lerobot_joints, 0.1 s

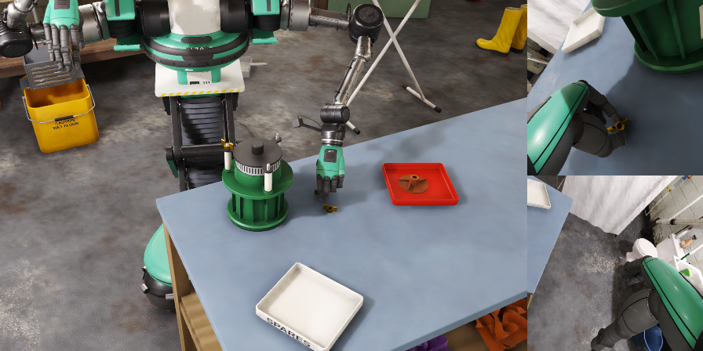R joints 80 73 -24 127 -92 110 -135, 362 -283 1240, 1 -1 -100, 100 0 1, 96, tips 15 -12 123, 21 106 124, 4 106 125, -13 107 122, -28 104 102. L joints 78 80 -102 112 54 -31 34, 463 316 834, 0 0 -100, -96 28 0, 6, tips 15 -31 124, 16 -60 125, 6 -44 73, -10 -40 65, -21 -39 59. Torso joints 281. Base. Camera 1574 -8 1782, -78 11 -61, 13 99 1
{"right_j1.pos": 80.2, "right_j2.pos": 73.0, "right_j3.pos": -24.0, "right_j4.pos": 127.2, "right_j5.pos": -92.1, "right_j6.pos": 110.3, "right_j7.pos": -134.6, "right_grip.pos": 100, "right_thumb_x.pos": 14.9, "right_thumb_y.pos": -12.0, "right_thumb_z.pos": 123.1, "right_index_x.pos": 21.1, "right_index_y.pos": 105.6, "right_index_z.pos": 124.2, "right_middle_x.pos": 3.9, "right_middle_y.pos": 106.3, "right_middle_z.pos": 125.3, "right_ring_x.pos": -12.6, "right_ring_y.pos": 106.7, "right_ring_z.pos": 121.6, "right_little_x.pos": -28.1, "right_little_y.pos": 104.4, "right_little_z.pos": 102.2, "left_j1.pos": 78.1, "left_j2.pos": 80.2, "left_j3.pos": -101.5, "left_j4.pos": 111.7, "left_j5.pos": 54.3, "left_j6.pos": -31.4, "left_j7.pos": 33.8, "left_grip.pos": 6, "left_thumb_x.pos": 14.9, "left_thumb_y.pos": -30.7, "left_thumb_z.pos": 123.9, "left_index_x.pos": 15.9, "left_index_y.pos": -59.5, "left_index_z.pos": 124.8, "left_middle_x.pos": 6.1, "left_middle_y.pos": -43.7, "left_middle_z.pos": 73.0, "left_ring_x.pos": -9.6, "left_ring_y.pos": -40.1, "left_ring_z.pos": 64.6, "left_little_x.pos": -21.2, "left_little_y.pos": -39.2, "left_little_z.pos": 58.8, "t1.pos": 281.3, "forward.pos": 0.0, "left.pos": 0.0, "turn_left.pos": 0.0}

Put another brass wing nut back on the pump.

{"right_j1.pos": 80.3, "right_j2.pos": 72.9, "right_j3.pos": -24.0, "right_j4.pos": 127.2, "right_j5.pos": -92.1, "right_j6.pos": 110.3, "right_j7.pos": -134.6, "right_grip.pos": 100, "right_thumb_x.pos": 14.9, "right_thumb_y.pos": -12.0, "right_thumb_z.pos": 123.1, "right_index_x.pos": 21.1, "right_index_y.pos": 105.6, "right_index_z.pos": 124.2, "right_middle_x.pos": 3.9, "right_middle_y.pos": 106.3, "right_middle_z.pos": 125.3, "right_ring_x.pos": -12.6, "right_ring_y.pos": 106.7, "right_ring_z.pos": 121.6, "right_little_x.pos": -28.2, "right_little_y.pos": 104.3, "right_little_z.pos": 102.2, "left_j1.pos": 78.1, "left_j2.pos": 80.2, "left_j3.pos": -101.6, "left_j4.pos": 111.6, "left_j5.pos": 54.2, "left_j6.pos": -31.3, "left_j7.pos": 33.8, "left_grip.pos": 0, "left_thumb_x.pos": 15.8, "left_thumb_y.pos": -36.6, "left_thumb_z.pos": 123.1, "left_index_x.pos": 16.6, "left_index_y.pos": -55.3, "left_index_z.pos": 123.5, "left_middle_x.pos": 6.1, "left_middle_y.pos": -43.7, "left_middle_z.pos": 70.0, "left_ring_x.pos": -9.7, "left_ring_y.pos": -40.1, "left_ring_z.pos": 61.8, "left_little_x.pos": -21.1, "left_little_y.pos": -39.2, "left_little_z.pos": 56.4, "t1.pos": 281.3, "forward.pos": 0.1, "left.pos": 0.0, "turn_left.pos": 0.0}
